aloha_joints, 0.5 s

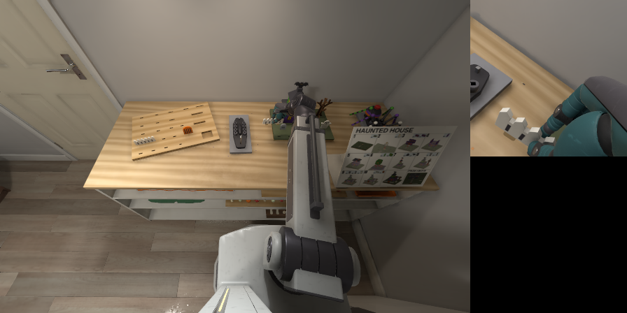R joints 11 90 40 22 -56 -20, 670 -31 139, 0 18 -98, 99 11 2, 0, tips 21 39 123, 21 56 121, 5 29 74, -8 26 70, -18 29 63. Torso joints 613. Base. Head 0 57. Camera 24 171 799, 54 0 -84, 0 -100 0
[0.184, 1.567, 0.040, 0.391, -0.986, -0.352, 0.00, 0.021, 0.039, 0.123, 0.021, 0.056, 0.121, 0.005, 0.029, 0.074, -0.008, 0.026, 0.070, -0.018, 0.029, 0.063, 0.613, 0.000, 0.000, 0.000, 0.000, 1.000]

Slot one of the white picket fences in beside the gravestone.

[0.327, 1.482, 0.051, 0.470, -0.961, -0.522, 0.00, 0.022, 0.048, 0.120, 0.021, 0.049, 0.119, 0.005, 0.029, 0.074, -0.008, 0.026, 0.068, -0.016, 0.029, 0.065, 0.613, 0.000, 0.000, 0.000, 0.000, 0.999]
